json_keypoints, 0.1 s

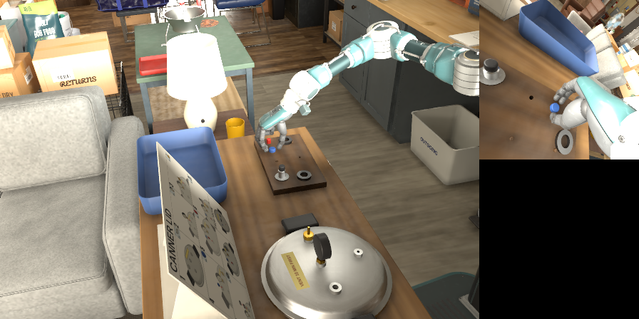R 521 -459 39, 0 0 -100, 96 -27 0, 27, tips 15 26 125, 23 67 126, 6 67 126, -10 40 66, -21 39 59. Base. Camera 988 662 829, -25 -79 -57, -94 34 -6
{"arm": {"points": [520.7, -458.9, 159.3, 498.0, -452.5, 39.4, 543.2, -465.1, 39.3], "thumb": [15.0, 25.6, 124.9], "index": [23.4, 67.5, 125.9], "middle": [6.3, 67.4, 125.6], "ring": [-9.7, 40.0, 66.1], "little": [-21.0, 38.9, 59.1]}, "base": [0.0, 0.0, 0.000]}

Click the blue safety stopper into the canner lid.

{"arm": {"points": [520.8, -458.1, 155.9, 503.4, -453.3, 35.9, 538.0, -462.9, 35.9], "thumb": [15.0, 31.7, 124.9], "index": [23.5, 60.6, 125.9], "middle": [6.3, 61.4, 125.6], "ring": [-9.8, 40.1, 65.7], "little": [-20.7, 38.9, 59.1]}}
